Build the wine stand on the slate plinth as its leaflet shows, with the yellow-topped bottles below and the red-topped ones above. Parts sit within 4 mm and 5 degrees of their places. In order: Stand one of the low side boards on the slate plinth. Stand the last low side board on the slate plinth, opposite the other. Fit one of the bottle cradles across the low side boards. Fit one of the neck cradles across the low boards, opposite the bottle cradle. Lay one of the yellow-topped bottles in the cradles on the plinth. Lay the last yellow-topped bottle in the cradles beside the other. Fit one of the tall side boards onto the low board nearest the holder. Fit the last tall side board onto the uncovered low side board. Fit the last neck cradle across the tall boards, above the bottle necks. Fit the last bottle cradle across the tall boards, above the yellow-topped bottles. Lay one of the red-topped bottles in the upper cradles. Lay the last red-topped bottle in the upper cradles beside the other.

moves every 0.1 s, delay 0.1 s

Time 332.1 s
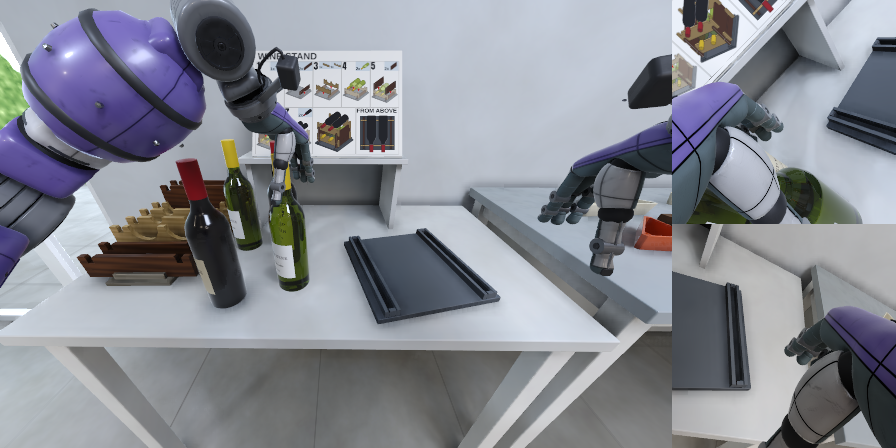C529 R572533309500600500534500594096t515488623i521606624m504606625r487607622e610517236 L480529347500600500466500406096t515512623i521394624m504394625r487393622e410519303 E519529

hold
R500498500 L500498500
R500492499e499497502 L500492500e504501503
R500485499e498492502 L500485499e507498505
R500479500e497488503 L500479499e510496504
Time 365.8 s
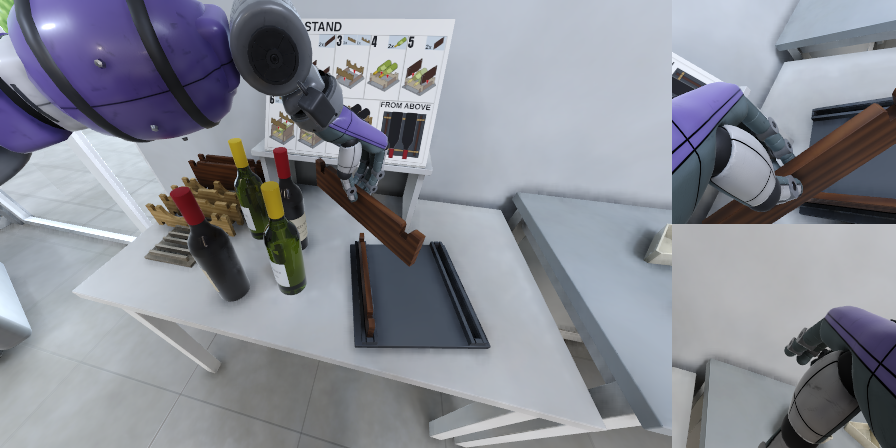C543 R608525304522592532553461576096t515488623i521606624m504606625r487607622e622523213 L509550328500600500413500451007t516464624i521442626m504442625r488443622e417513296 E500543

L524514501500508500500
L513508501
hold
hold
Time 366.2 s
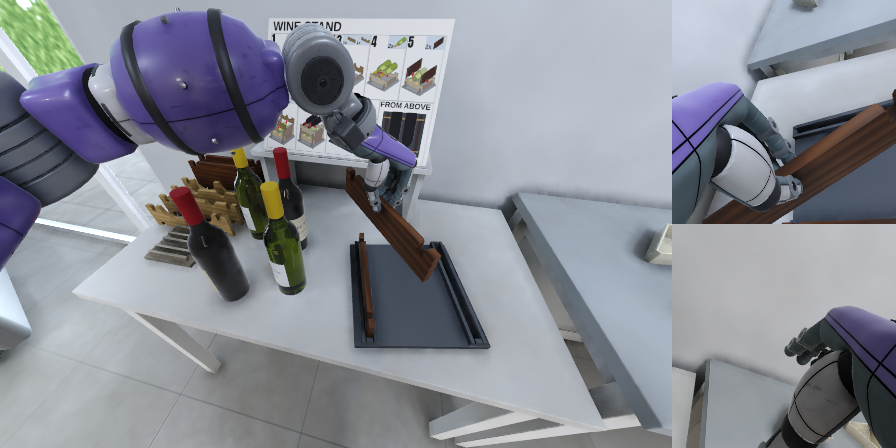C543 R608525304522592531553461576096t515488623i521606624m504606625r487607622e622523213 L518555328499600500407500464007t516464624i521442626m504442625r488443622e425516300 E500543

L500499500
B500500499
B500503489
B501509472
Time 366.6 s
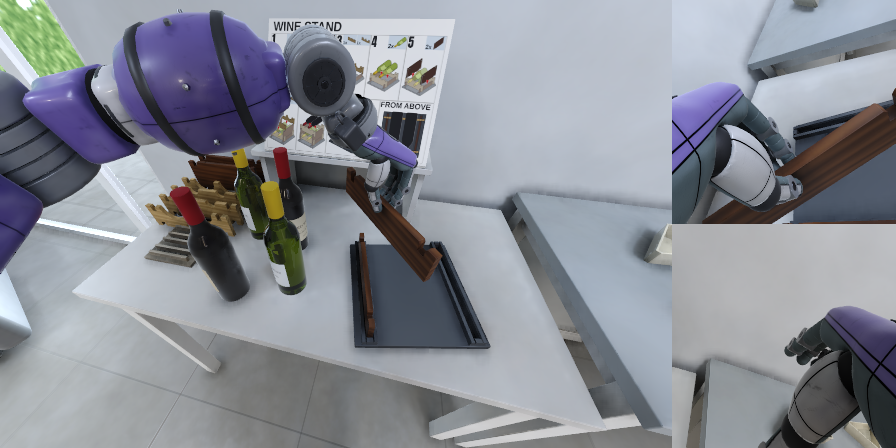C543 R608525304522592532553461576096t515488623i521606624m504606625r487607622e622523213 L519555328500600500407500463007t516464624i521442626m504442625r488443622e425516300 E500543

B503515453
B504518443
Lt499483494m501502499r500504498 B503518440
B503516447
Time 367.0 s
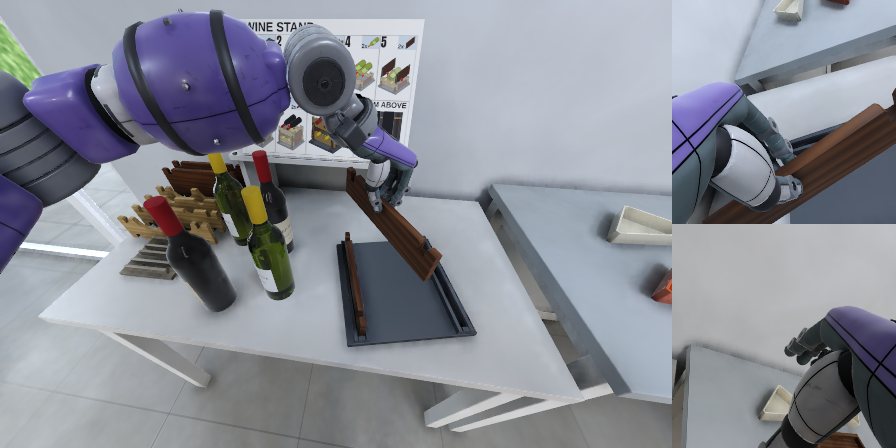C543 R608525304522592532553461576096t515488623i521606624m504606625r487607622e623523213 L519555328500600501407500463007t516464624i521442626m504442625r488443622e425516300 E500543

B502511463
B501505484
hold
L501500500
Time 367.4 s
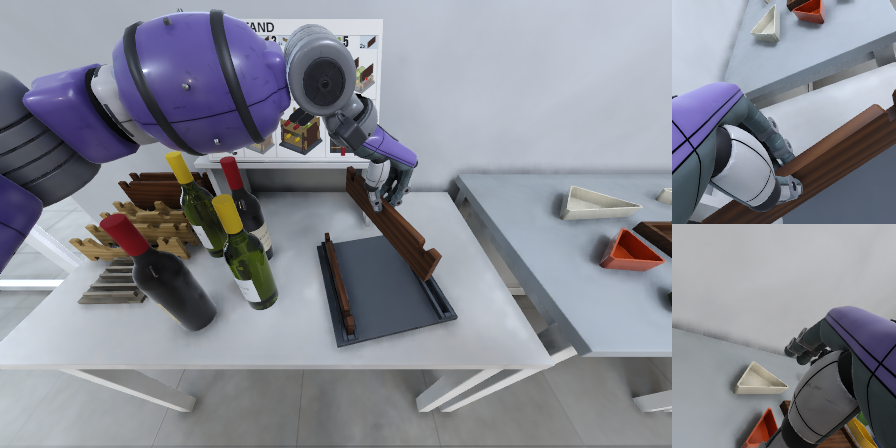C543 R608525304522592532553461576096t515488623i521606624m504606625r487607622e623523213 L519555328500600500407500463007t515464624i521442626m505442625r487444621e425516300 E500543

hold
hold
hold
L505503502
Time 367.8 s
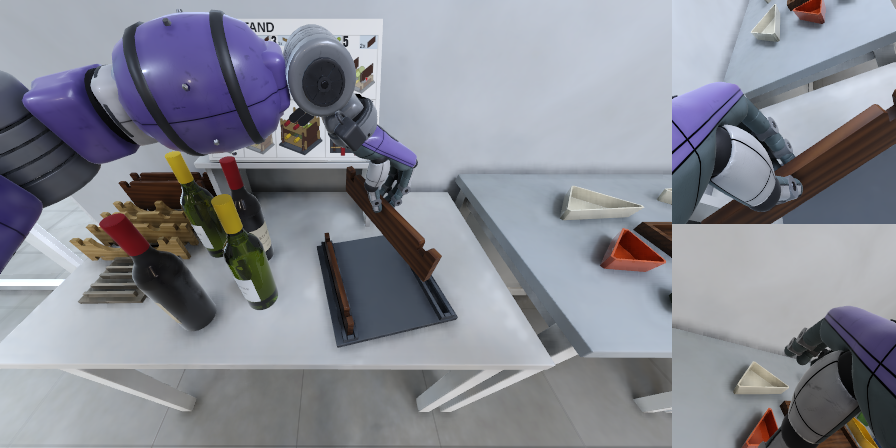C543 R608525304522592532553461576096t515488623i521606624m504606625r487607622e622523213 L519555328500600501407500463007t515464624i521442626m505442625r487444621e425516300 E500543

L515508505500501500500
L528516510499503501500
L539524515498505503500
L545530517497507504500
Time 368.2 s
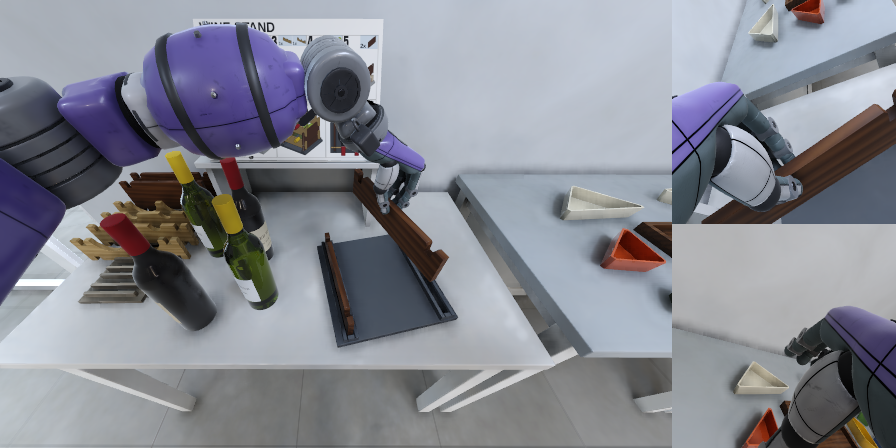C543 R608525304522592532553461576096t515488623i521606624m504606625r487607622e623523213 L525559330499600500406499465007t515464624i521442626m505442625r487444621e431518302 E500543

L546533517497508503500
L542537515498509502500
L537542513499509500500
L530548510499508497500
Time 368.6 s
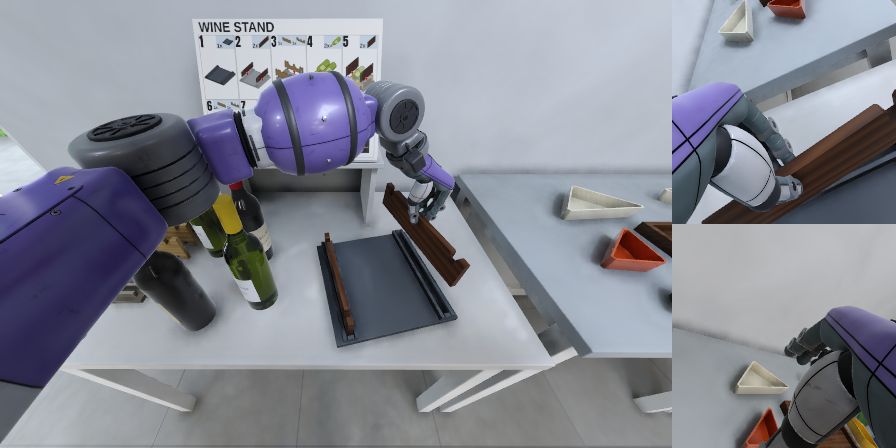C543 R608525304522592531553461576096t515488623i521606624m504606625r487607622e622523213 L542572336494600496403493476007t515464624i521442626m505442625r487444621e454527304 E500543

L520552506499507494500
L511549503500506494500
L505539502501504495500
L502525501
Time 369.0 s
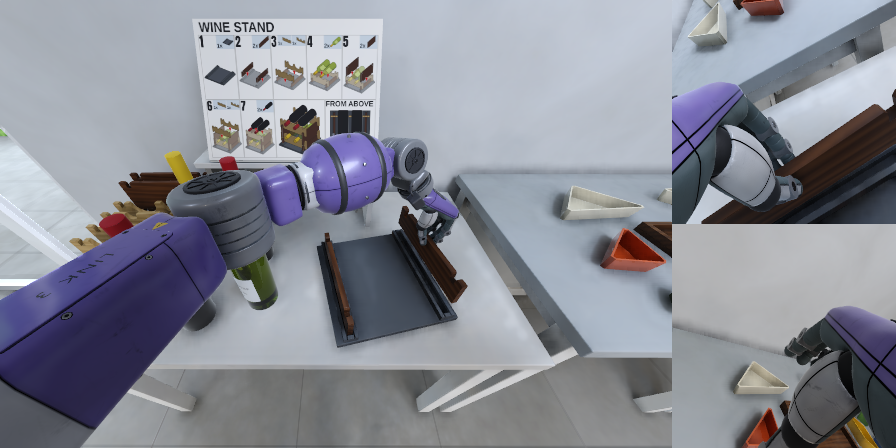C543 R608525304522592531553461576096t515488623i521606624m504606625r487607622e622523213 L552590339498600494401497486007t515464624i521442626m505442625r487444621e466541301 E500543

hold
L500502500
hold
hold
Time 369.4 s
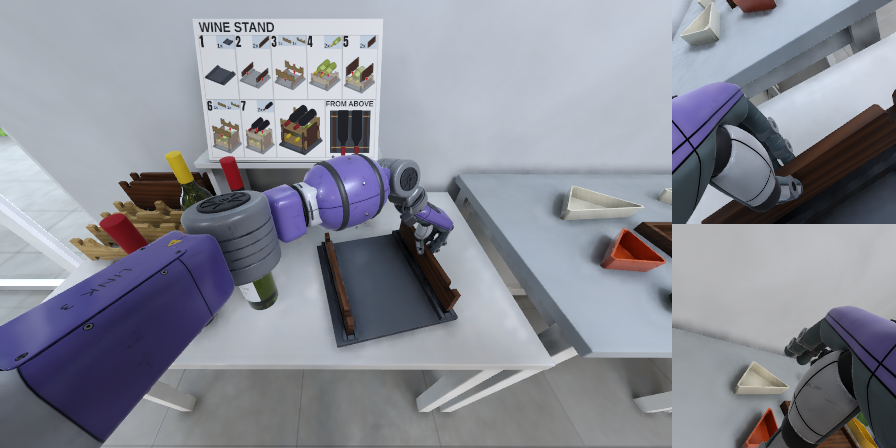C543 R608525304522592532553461576096t515488623i521606624m504606625r487607622e622523213 L553599339501600495401501488007t515464624i521442626m505442625r487444621e467545300 E500543

L500499501499500500500t502482493m500504498r501502499
L500500503496499501500
L501503503495499501500
L501506501
L500508500
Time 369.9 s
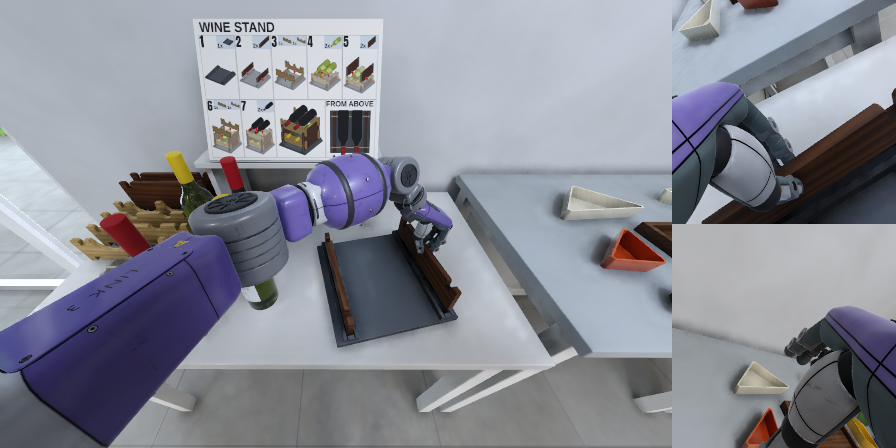C543 R608525304522592532553461576096t515488623i521606624m504606625r487607622e622523213 L553600340500600491401499487007t516464624i521442626m504442625r488444621e471545299 E500543

L499509501
L500507502
L500504503
L499501504
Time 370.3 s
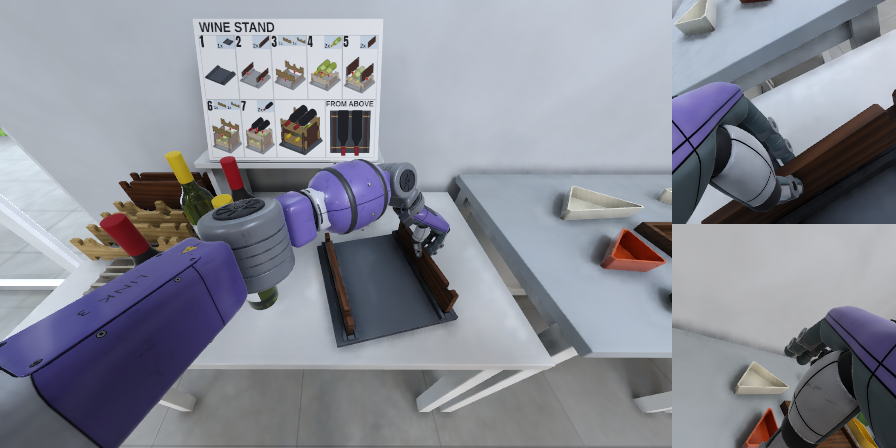C543 R608525304522592532553461576096t515488623i521606624m504606625r487607622e622523213 L553603340500600490401499487007t516464624i521442626m504442625r488444621e472547298 E500543

L499501503
L499502502502500501500
L500504500503500501500
L500506499503500501500
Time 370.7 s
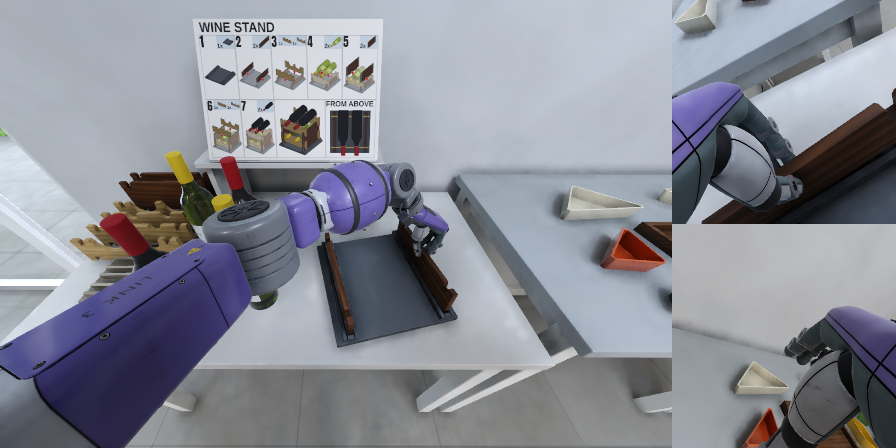C543 R608525304522592532553461576096t515488623i521606624m504606625r487607622e622523213 L553604341500600491401499487007t516464624i522442626m504442625r488444621e473547298 E500543

L500508498503499501500
L500506499
L499504499501500500500
hold
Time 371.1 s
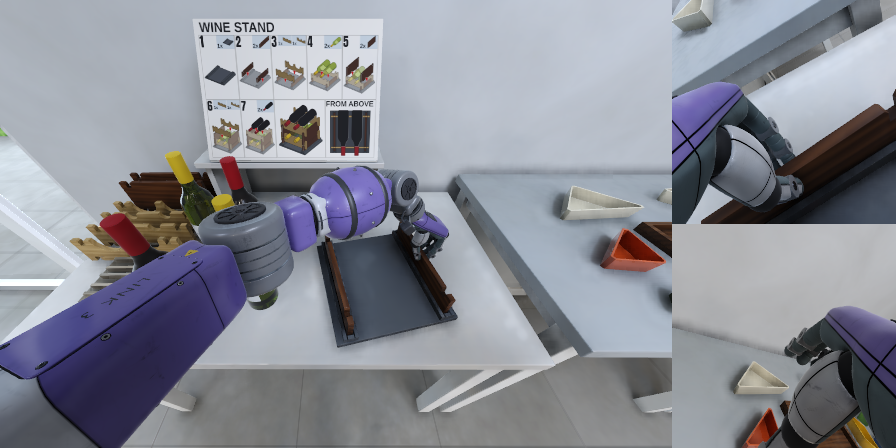C543 R608525304522592532553461576096t515488623i521606624m504606625r487607622e622523213 L553606341499600495401498487007t516464624i522442626m504442625r488444621e471548298 E500543

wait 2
Lt500491497i499506498m500502499r500501500
L500500500t501500500i500500501m500501500r500500501
L500499500t500501500i500499500m500499500r500499500
Lt500501500i500498500m500498500r500498499
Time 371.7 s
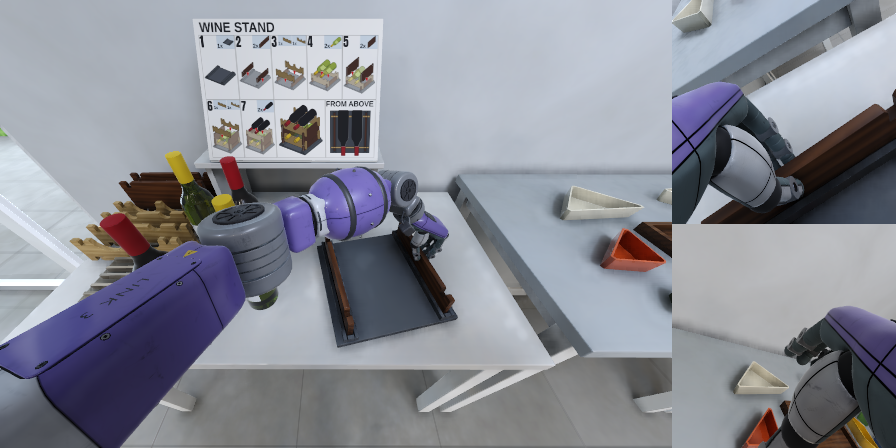C543 R608525304522592532553461576096t515488623i521606624m504606625r487607622e622523213 L553606341499600495401498487009t516466625i521441627m504442625r488443622e471548298 E500543

L500499500t500501500i500498499m500497500r500497499
L500497500t500502500i500497500m500497500r500497500
L500488500t499508499i500492499m500492500r500491501
L500476500t499502500i500498500m500498501r500497501
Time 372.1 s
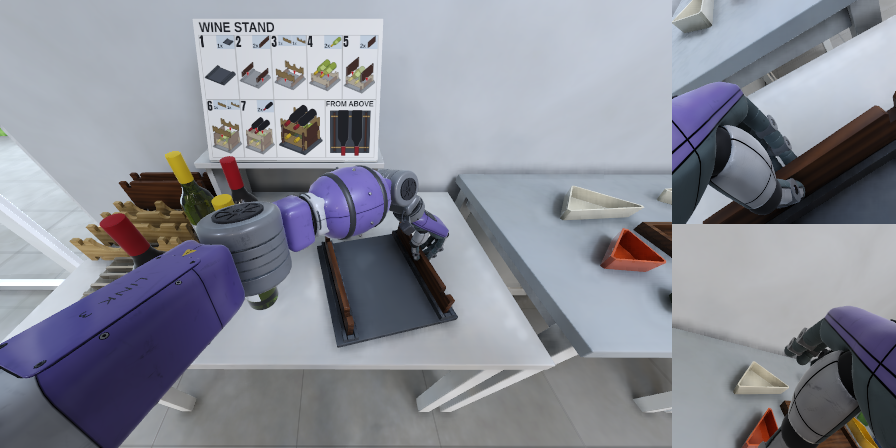C543 R608525304522592532553461576096t515488623i521606624m504606625r487607622e622523213 L553605340499600495401498487014t516468625i521438626m504438625r488440621e471548298 E500543

L496462502500498502500t499505500i500496500m500495501r500494500
L489453503500496503500
L481451505500493505500e480467510
L472453506499491507500
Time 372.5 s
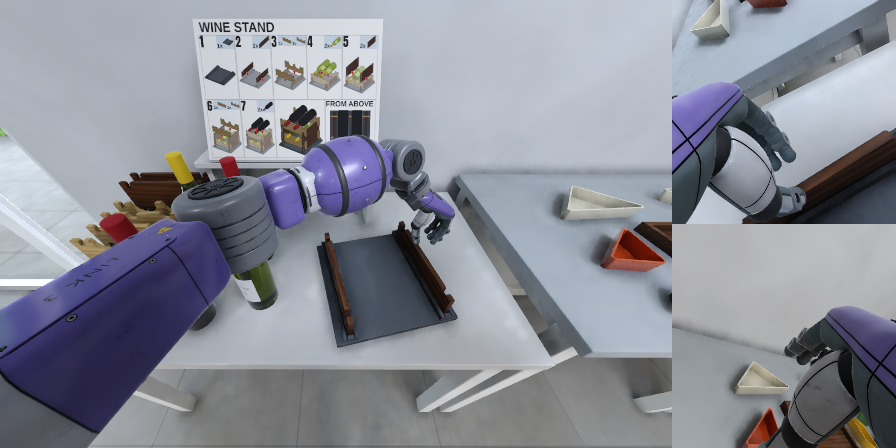C543 R608525304522592532553461576096t515488623i521606624m504606625r487607622e622523213 L550589341496600495402496483025t515473624i521433626m504433626r488433621e467541301 E500543

L465456506499489508500
L460461506499488507500
L455465505500487506500
L452468503501488505500e459476500
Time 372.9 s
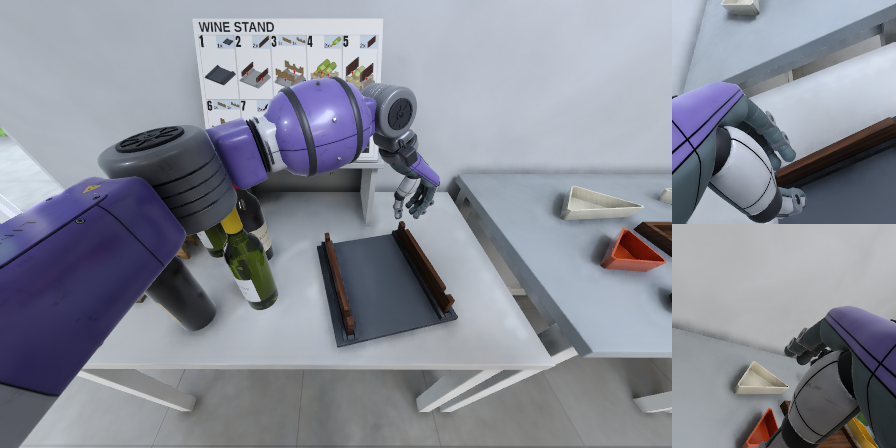C543 R608525304522592532553461576096t515488623i521606624m504606625r487607622e622523213 L534572344487599493407486467027t515474624i521433626m504432626r488432621e456528304 E500543

L451472499501489503500e456479497
L449473497501489501500e451481493
L449476496501490500500
L448478495501491499500
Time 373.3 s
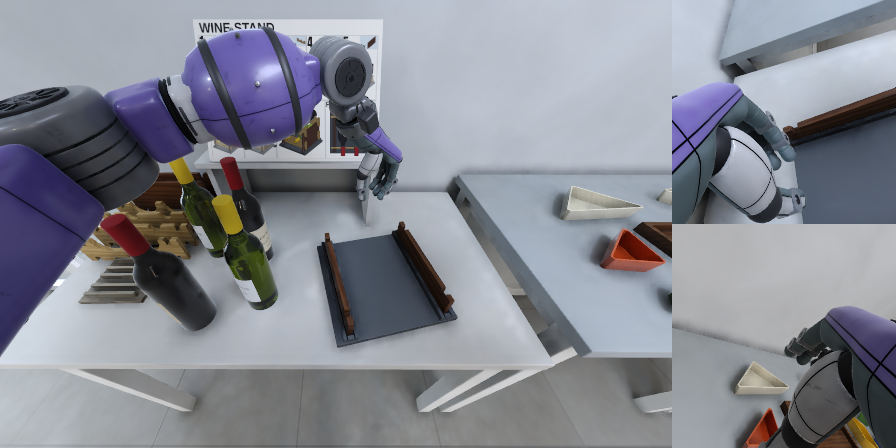C543 R608525304522592532553461576096t515488623i521606624m504606625r487607622e622523213 L514560344485599494414484452027t515474624i521433626m504432626r488432621e437520303 E500543

L446479494502491498500
L446481493502491498500
L445481493501490498500
L445482492501490498500e455494473
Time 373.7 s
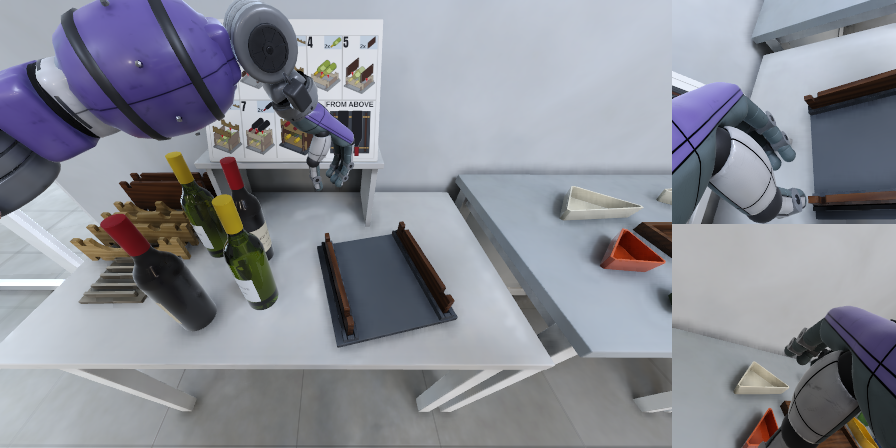C543 R608525304522592532553461576096t515488623i521606624m504606625r487607622e622523213 L495553342488599495419488442027t515474624i521433626m504432626r488432621e416517297 E500543

L445483492501490498500e458495471
L445485493501490499500e462498470
L446487494502489500500e465499469
L444490494502489500500e468499467
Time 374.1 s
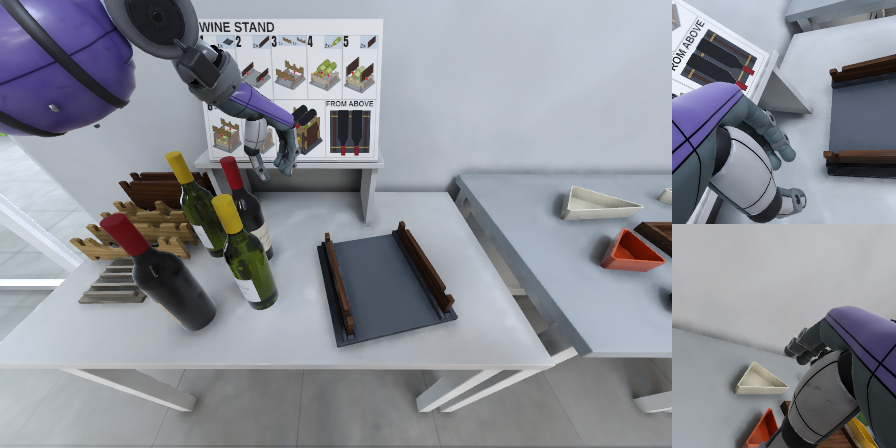C543 R608525304522592532553461576096t515488623i521606624m504606625r487607622e622523213 L469545339492600496430492429027t515474624i521433626m504432626r488432621e398516285 E500543

L444493494501489500500
L443496494501488500500
L443503495502488501500
L445508497502489500500
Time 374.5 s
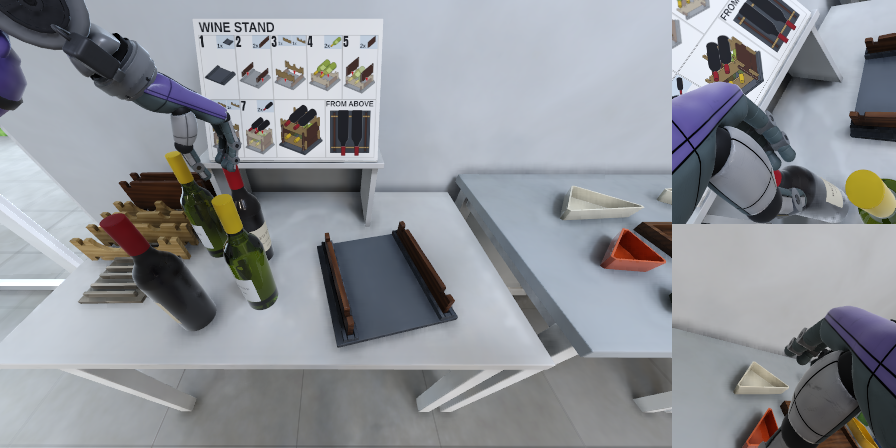C543 R608525304522592532553461576096t515488623i521606624m504606625r487607622e622523213 L449542337493600497441494420027t515474624i521433626m504432626r488432621e385517271 E500543

L446515499501489500500
L446521500501489500500
L448525502501489499500
L449528503501489499500
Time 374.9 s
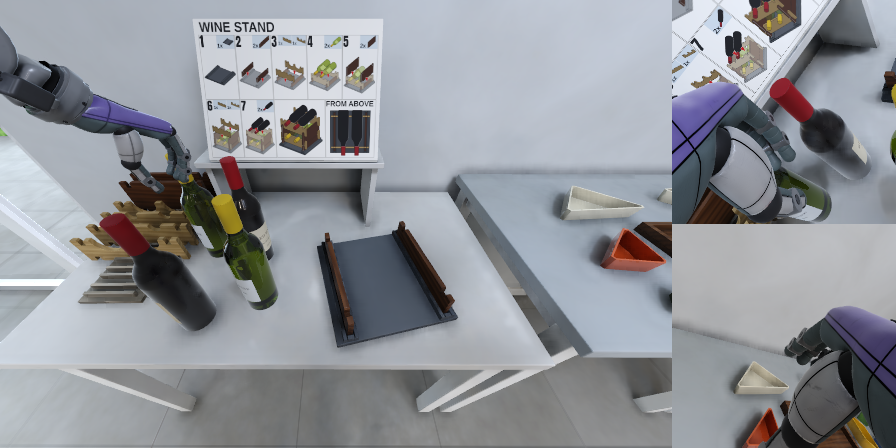C543 R608525304522592532553461576096t515488623i521606624m504606625r487607622e622523213 L423549336494600498456496410027t515474624i521433626m504432626r488432621e377521258 E500543

L451529505501489499500
L452530507501490499500
L453530509501490499500
L451531511501489499500
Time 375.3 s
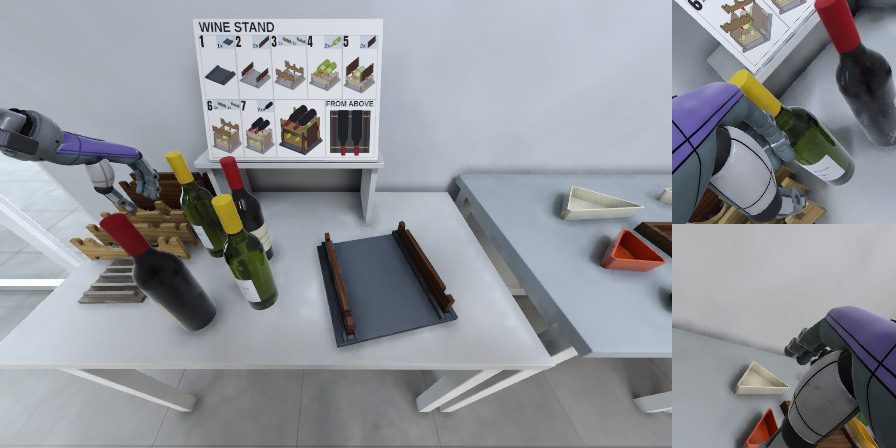C543 R608525304522592532553461576096t515488623i521606624m504606625r487607622e622523213 L403561339497600499470498405027t515474624i521433626m504432626r488432621e374525248 E500543

L452529513501489499500e499502498
L453528514501490499500
L454529516501490499500
L455532516501489499500
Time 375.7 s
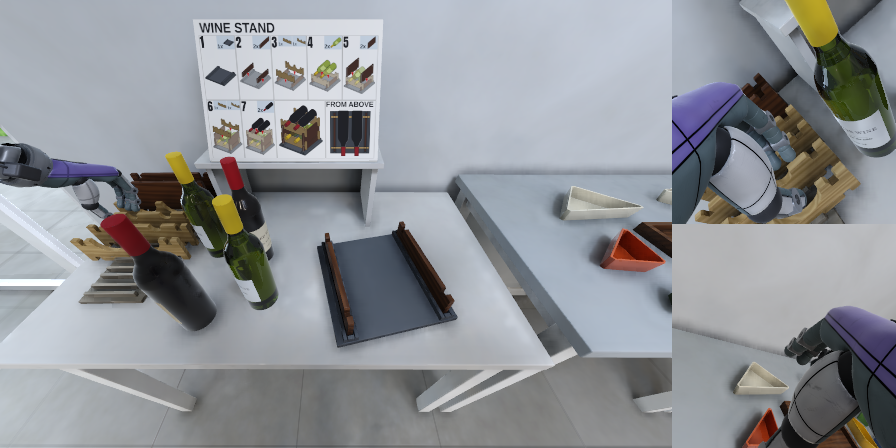C543 R608525304522592532553461576096t515488623i521606624m504606625r487607622e622523213 L383574345499600499485499401027t515474624i521433626m504432626r488432621e373527247 E500543

L459533516501490500500
L464535514501491500500
L476532510501494500500
L486526506
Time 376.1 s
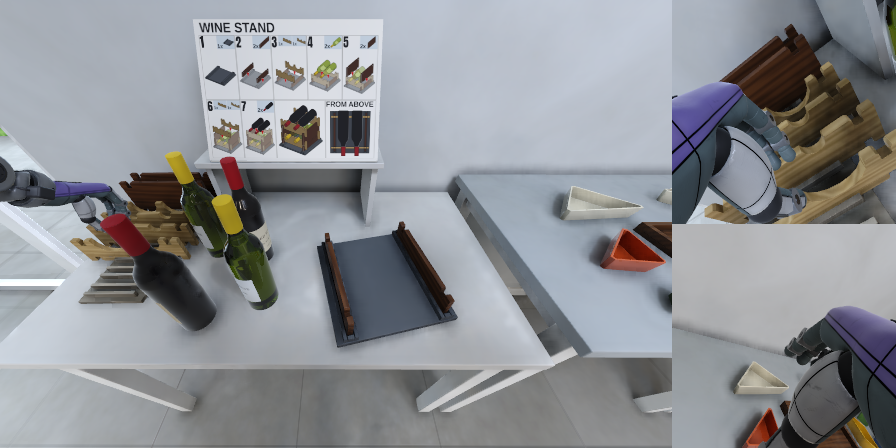C543 R608525304522592532553461576096t515488623i521606624m504606625r487607622e622523213 L369586351500600500497500400027t515474624i521433626m504432626r488432621e375531253 E500543

L495515503500499500500
hold
hold
L501499500
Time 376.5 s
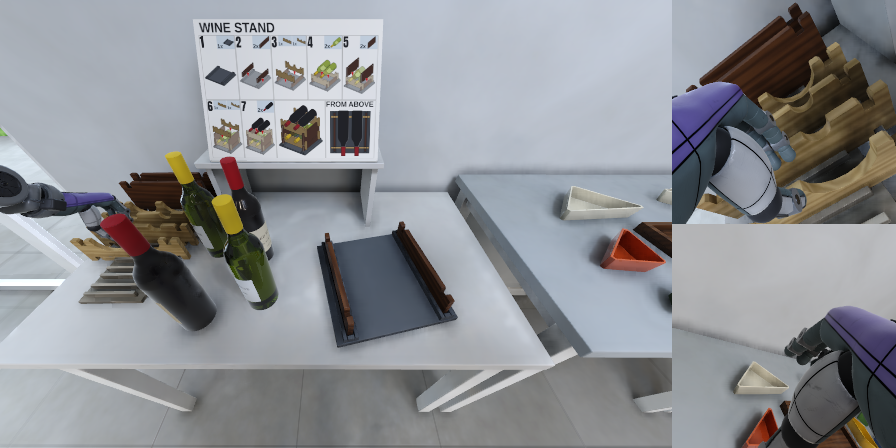C543 R608525304522592532553461576096t515488623i521606624m504606625r487607622e622523213 L365593352500600500500500400027t515474624i521433626m504432626r488432621e377534256 E500543

hold
hold
L500506500
L500512500500499501500
L500517500
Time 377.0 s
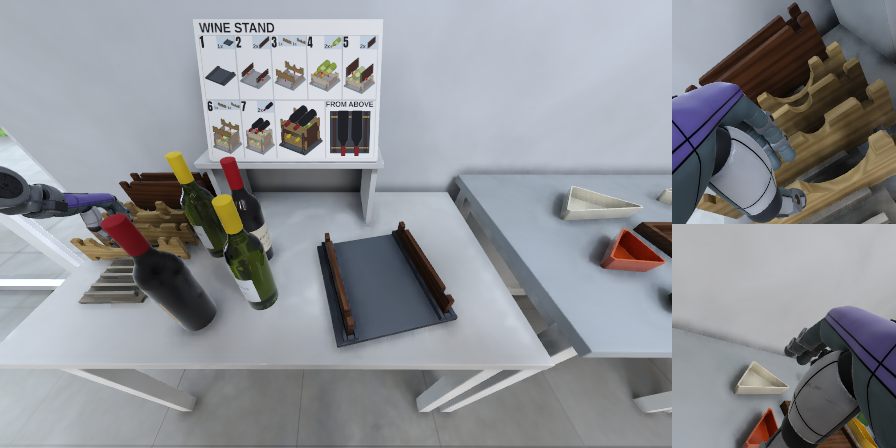C543 R608525304522592532553461576096t515488623i521606624m504606625r487607622e622523213 L365594352500600500500500400027t515474624i521433626m504432626r488432621e377534256 E500543

L500518501t500496500i500504500m500504500r500502500e502502503
L500518501t500494500i500507500m500506500r500504500
L500517501t500494500i500507500m500506500r500504500
L500517500t500495500i500507500m500506500r500504500
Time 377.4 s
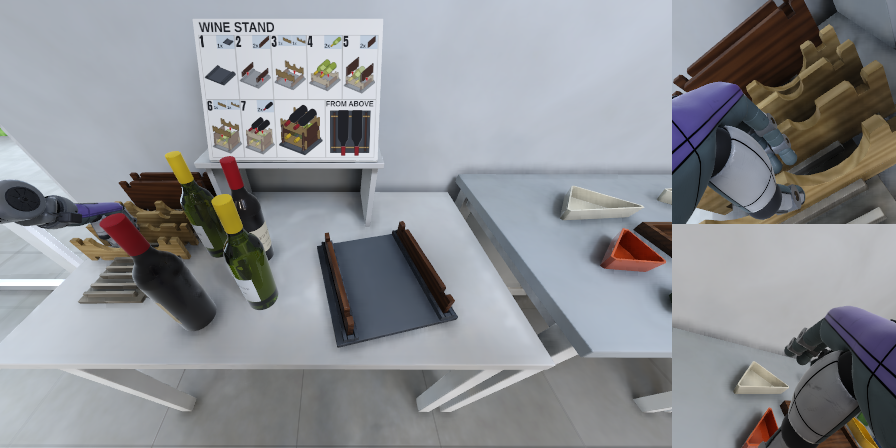C543 R608525304522592532553461576096t515488623i521606624m504606625r487607622e622523213 L365601352499600500501500400018t515470624i521438626m504437626r488435621e377535258 E500543

L500515500t500496500i500507500m500506500r500505500
L500509500t500496500i500507499m500506499
L500504499t500500499i499502499m500506499r500505500
L500502499t500495498i499505498m500501499r500508500
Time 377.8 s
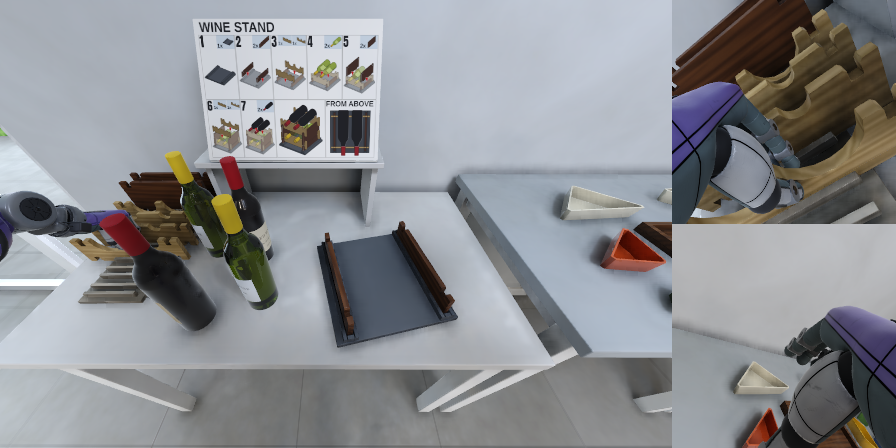C543 R608525304522592532553461576096t515488623i521606624m504606625r487607622e622523213 L365606352499600500501500400009t515467625i522444626m504443626r488440621e378537259 E500543

Lt501488496i499508497m500502498r500509500
L500502500t502481494i499511496m500503498r500506499
Lt502481494r500504498
Lt502481494r501505498
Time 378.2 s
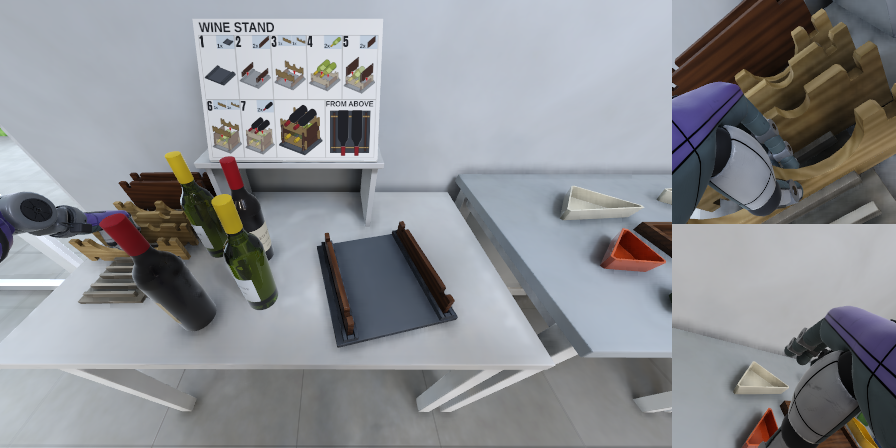C543 R608525304522592532553461576096t515488623i521606624m504606625r487607622e622523213 L365607352499600500501500400007t515467624i521445625m504444625r487445623e378537259 E500543

Lr501505498
L500500499t502482494
L500491499
L500479499
L503465496500500499500
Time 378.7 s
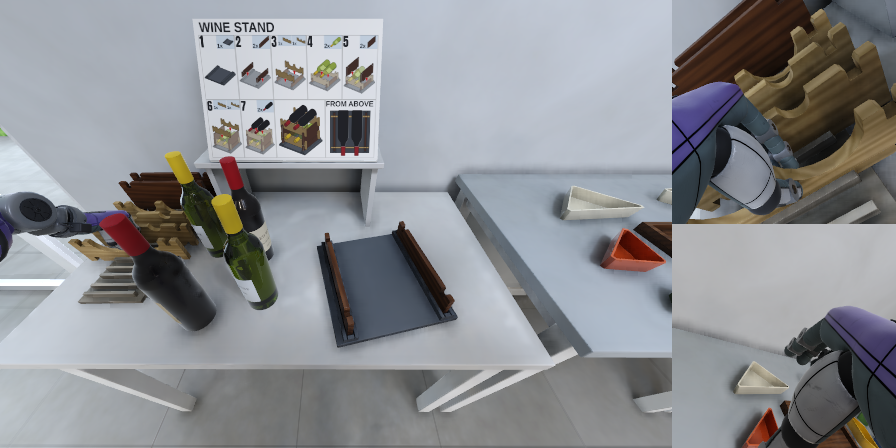C543 R608525304522592531553461576096t515488623i521606624m504606625r487607622e622523213 L365606352499600500501500400007t515466624i520444626m504443625r487444623e378537258 E500543

L508456490499501499500
L516453483498502499500
L524456477497503499500
L531460476496503498500
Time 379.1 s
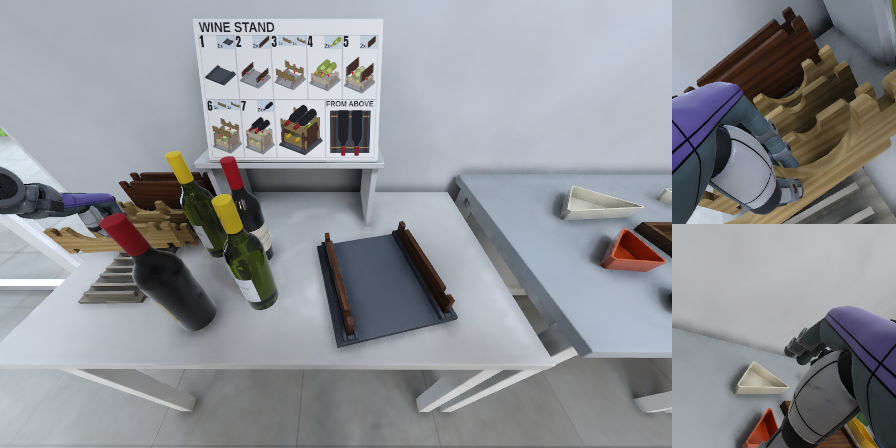C543 R608525304522592532553461576096t515488623i521606624m504606625r487607622e622523213 L368590348500600499499499400007t516466624i520444626m504444625r487446622e375531252 E500543

L536462479496502498500
L541464484497501498500
L545466489498500497500
L547469494
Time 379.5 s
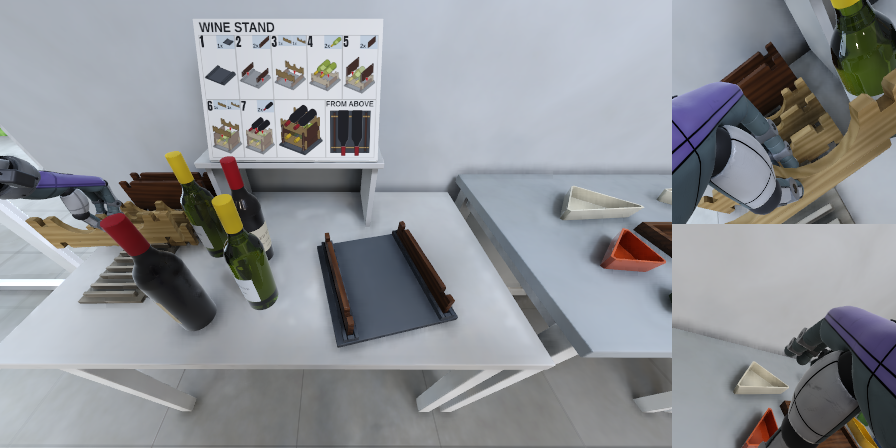C543 R608525304522592532553461576096t515488623i521606624m504606625r487607622e622523213 L382574339502600494496495400007t516466624i520444626m504444625r487446622e372527244 E500543

L551469497499499498500
L550472499499499498500t500482494
L551472501500498498500
L552474501500498498500
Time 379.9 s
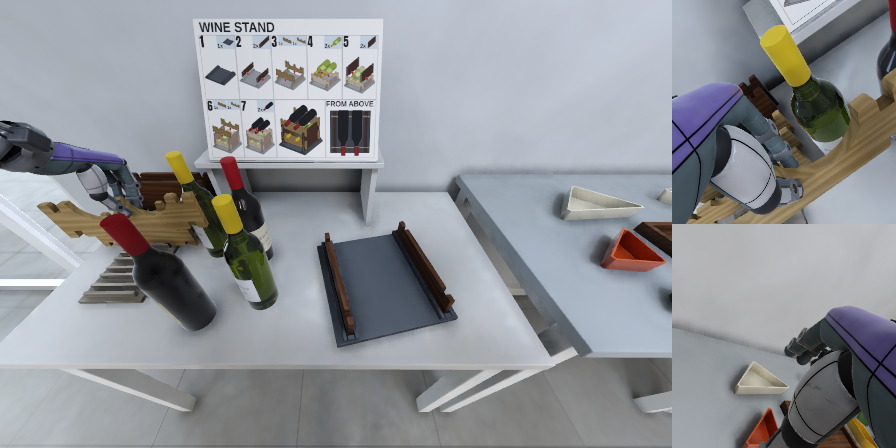C543 R608525304522592531553461576096t515488623i521606624m504606625r487607622e622523213 L402561337505600493498493400007t516466624i520444626m504444625r487446622e373526247 E500543

L552476501
L552478501499499499500
L554479502500498499500
L554483502500498499500
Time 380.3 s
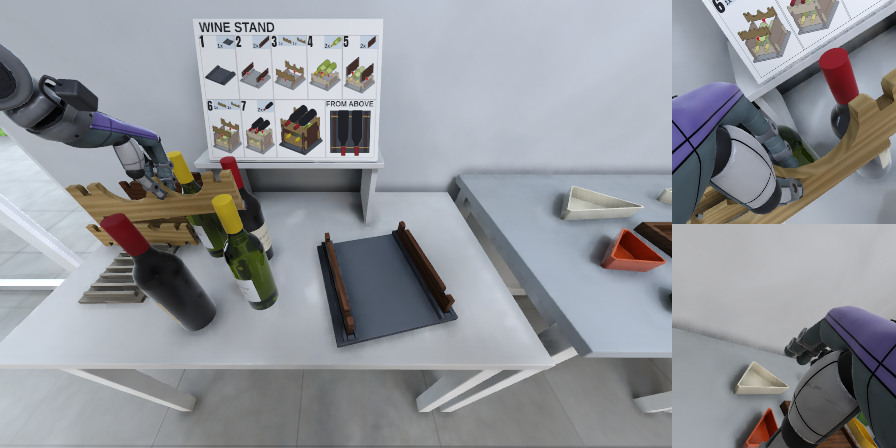C543 R608525304522592531553461576096t515488623i521606624m504606625r487607622e622523213 L424551337507600493500493400007t516466624i520444626m504444625r487446622e377524258 E500543

L555485502
L556489503499499500500t499482494i500512496m500502500r501504498
L556494505499498500500
L555501508500498501500
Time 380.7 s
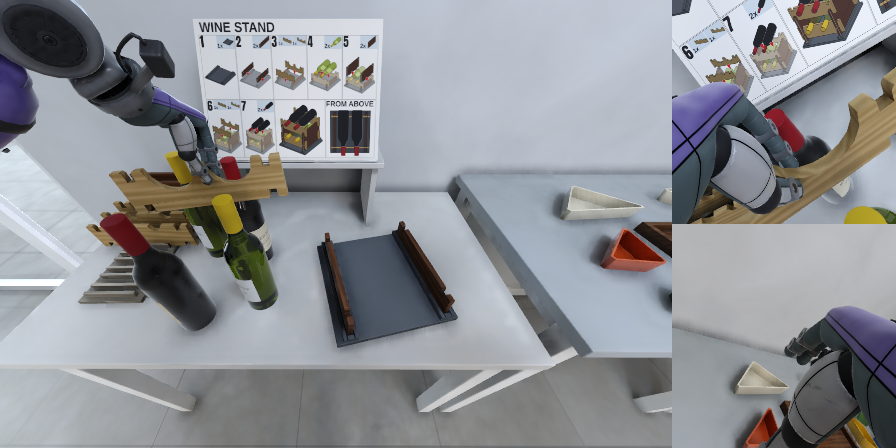C543 R608525304522592531553461576096t515488623i521606624m504606625r487607622e622523213 L447545338507599493502493400007t516466624i521443626m504444625r488446622e387521273 E500543

L555506511500498501500
L554512513500498501500
L553517515500498501500
L550521516500498501500
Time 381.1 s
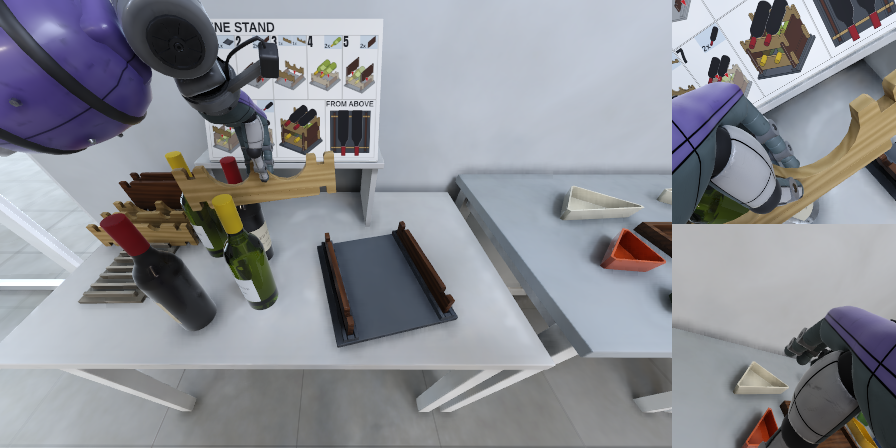C543 R608525304522592531553461576096t515488623i521606624m504606625r487607622e622523213 L469547342506600493506493400007t516466624i521444626m504444626r488446622e402520289 E500543

L550524517500498501500
L548526518501498502500
L547527518
L546527517502499501500t498483494i499511496r500504498
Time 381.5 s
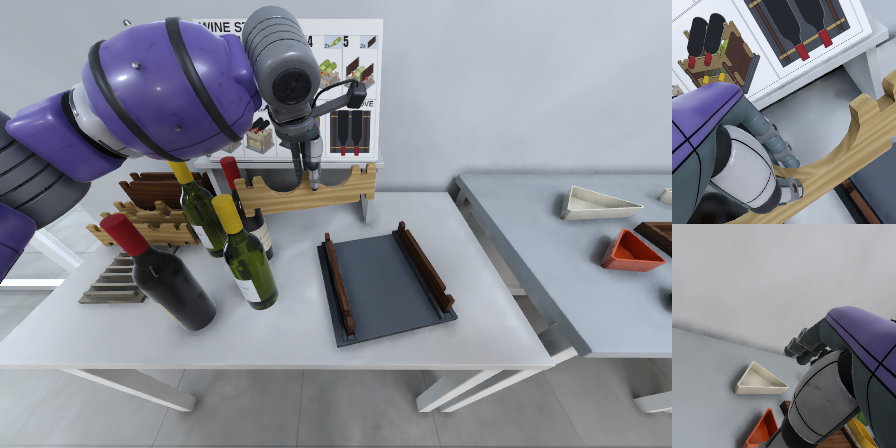C543 R608525304522592531553461576096t515488623i521606624m504606625r487607622e622523213 L490557348504600493509492401007t516466624i521444626m504444626r488446622e421523299 E500543

L546529517503499501500
L546531517504498502500
L543534516504499502500
L538537513503499501500
